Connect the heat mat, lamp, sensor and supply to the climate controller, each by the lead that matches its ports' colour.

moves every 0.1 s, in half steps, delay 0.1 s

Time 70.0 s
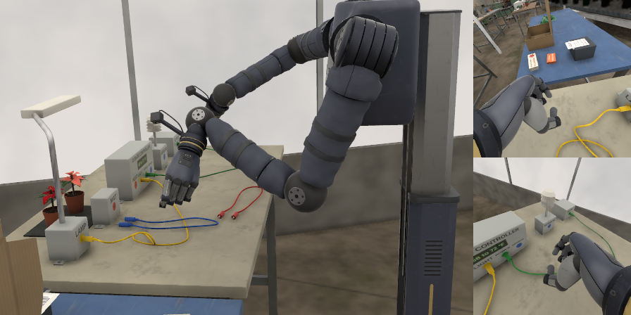C515 R455608695458590487471500596013t517527606i517567608m506543574r490540566l479539559e553536712 L453608547457590498495500600013t517472606i517433608m507456574r490460566l479460559e534598536

R502500501 B499502558
B499502553
B499502548
R502498501 B500502543
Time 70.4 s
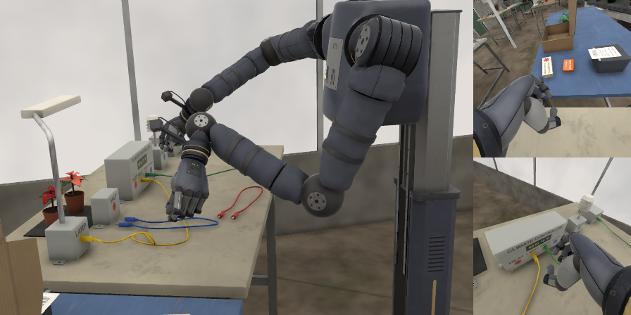C515 R437609672461590481456500590013t517527606i517567608m506543574r490540566l479539559e529536704 L460608525458590491478500598013t517472606i517433608m507456574r490460566l479460559e541598528

L499500502 B500502537
B499502530
R502500501 B499502523
B500502519
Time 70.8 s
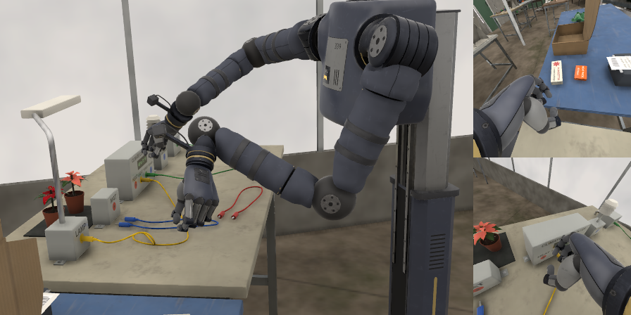C515 R428608656463590477447500585013t517527606i517567608m506543574r490540566l479539559e516536697 L465608513459590487468500595013t517472606i517433608m507456574r490460566l479460559e547598524

B500502513
R500500503 L499500502
hold
R502500501
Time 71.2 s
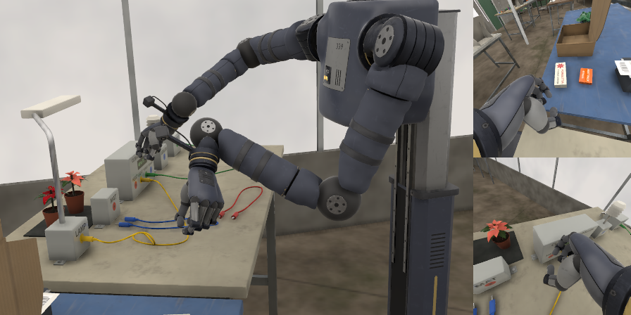C515 R426608652464590476444500583013t517527606i517567608m506543574r490540566l479539559e511536695 L467608509460590485465500594013t517472606i517433608m507456574r490460566l479460559e549598522

hold
hold
hold
R501508477501512498500 B500500500
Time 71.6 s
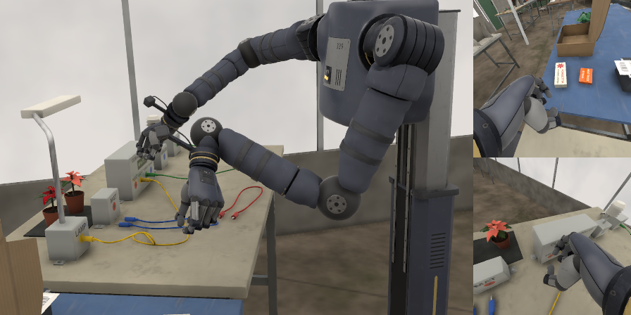C515 R426608652464590475444500583013t517527606i517567608m506543574r490540566l479539559e511536695 L467608509460590485465500594013t517472606i517433608m507456574r490460566l479460559e549598522

R500516453503524497500
R500526425502536494500
R499532408502546494500
R499536395504552493500e413556383
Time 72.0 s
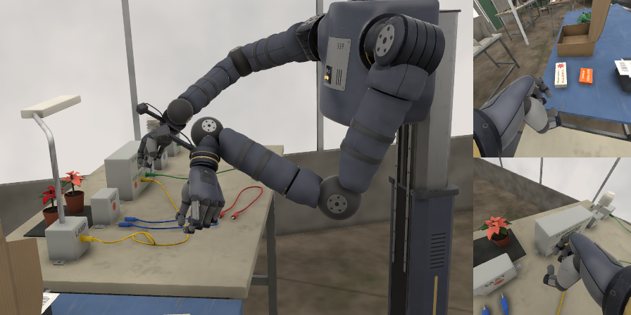C515 R426612641462591484462501592013t517527606i517567608m506543574r490540566l478539559e503542687 L468608510460590485465500594013t517472606i517433608m507456574r490460566l479460559e549598522

R500538391502556491500e421554366
R500538391502554491500e436554358
R503542393502550491500e454552355
R504548399501542493500e472544362
